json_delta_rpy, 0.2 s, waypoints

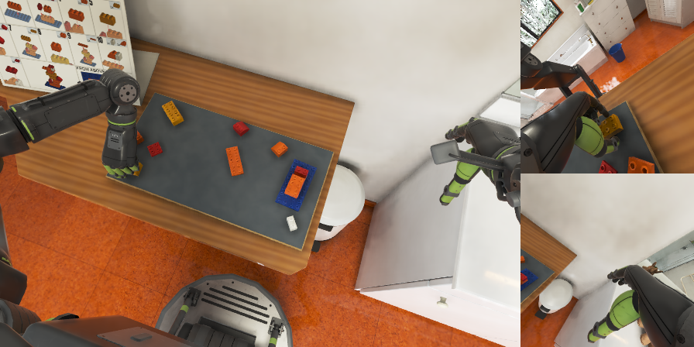R 488 -313 1064, 0 0 -100, 100 0 0, 96, tips 15 -12 123, 21 106 124, 4 106 125, -13 107 122, -28 104 102. L 397 344 780, 1 0 -100, 100 4 1, 26, tips 15 -18 124, 15 -75 125, 6 -43 74, -10 -40 66, -21 -39 59. Base. Camera 193 -85 1563, 34 12 -93, 32 -95 0

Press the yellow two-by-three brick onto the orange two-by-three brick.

{"right": {"position": {"x": 0.0, "y": -0.4, "z": -0.1}, "rotation": {"roll": 0.0, "pitch": -0.1, "yaw": 0.0}}, "left": {"position": {"x": -0.2, "y": 0.3, "z": -0.9}, "rotation": {"roll": -0.2, "pitch": -0.1, "yaw": 0.4}, "grip": 0.20, "thumb": {"thumb_x": 0.0, "thumb_y": -5.0, "thumb_z": 0.0}, "index": {"index_x": 0.1, "index_y": 6.1, "index_z": 0.0}, "middle": {"middle_x": 0.4, "middle_y": 0.0, "middle_z": 0.0}, "ring": {"ring_x": 0.0, "ring_y": 0.0, "ring_z": 0.1}, "little": {"little_x": 0.5, "little_y": 0.1, "little_z": -0.8}}, "base": {"forward": 0.5, "left": -0.6, "turn_left": 0.0}}
